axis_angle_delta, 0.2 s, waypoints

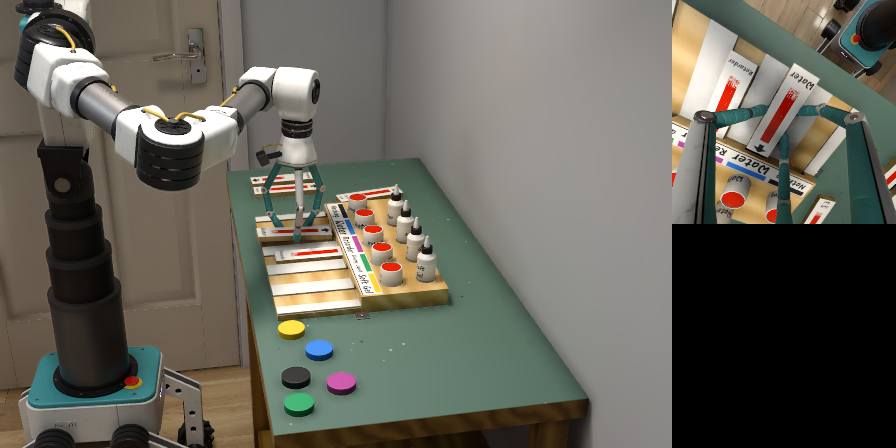R 475 -209 34, -5 0 -100, -8 100 0, 47, tips 0 -33 199, 25 14 199, -24 14 199. Base. Camera 410 -1889 842, 8 90 -43, 100 -9 -1

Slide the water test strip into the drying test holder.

position: 0.3 0.1 -0.5; rotation: 0.19 0.98 0.01 0.6; gripper: 3.1; thumb: 0.0 1.4 -0.2; index: -0.5 -1.1 -0.2; middle: 0.4 -0.9 -0.2
base: 0.0 0.0 0.0
